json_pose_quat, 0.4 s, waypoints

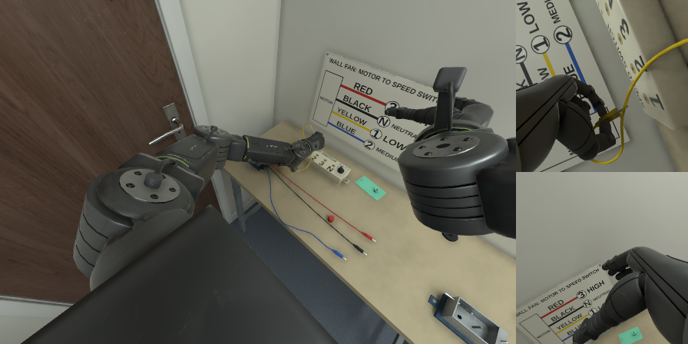R 484 72 471, 63 68 -37, 75 -65 10, 81, tips 13 -10 103, 18 89 104, 3 90 105, -11 90 102, -24 88 86. L 687 345 94, 64 67 -38, -73 68 -5, 1, tips 15 -29 90, 18 -47 92, 5 -38 53, -9 -37 47, -19 -36 42. Camera 106 56 657, 42 45 -79, 72 -69 0
{"right": {"position": [0.484, 0.072, 0.471], "rotation": [0.194, -0.740, -0.372, -0.525], "gripper": 0.081, "thumb": [0.013, -0.010, 0.103], "index": [0.018, 0.089, 0.104], "middle": [0.003, 0.090, 0.105], "ring": [-0.011, 0.090, 0.102], "little": [-0.024, 0.088, 0.086]}, "left": {"position": [0.687, 0.345, 0.094], "rotation": [0.520, -0.344, 0.755, 0.204], "gripper": 0.001, "thumb": [0.015, -0.029, 0.090], "index": [0.018, -0.047, 0.092], "middle": [0.005, -0.038, 0.053], "ring": [-0.009, -0.037, 0.047], "little": [-0.019, -0.036, 0.042]}}

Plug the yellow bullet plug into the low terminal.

{"left": {"position": [0.691, 0.346, 0.086], "rotation": [0.533, -0.340, 0.746, 0.210], "gripper": 0.000, "thumb": [0.016, -0.038, 0.085], "index": [0.018, -0.038, 0.086], "little": [-0.018, -0.036, 0.042]}}
